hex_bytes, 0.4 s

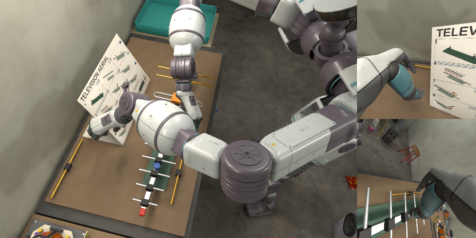R 55 965 660, -37 89 -28, 62 1 -79, 38, tips 22 18 153, 22 98 154, 9 54 92. L -246 959 635, -9 97 24, 91 -1 41, 38, tips 21 -17 153, 21 -98 155, 9 -54 92. Base. Camera 1119, 4 80 59, 100 -5 0

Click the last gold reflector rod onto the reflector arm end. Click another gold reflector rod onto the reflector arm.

7F3A0F8FC8A676492FADC8008008008008008008008008007955CE8908588566C0AD2800800800800800800800800800800800800
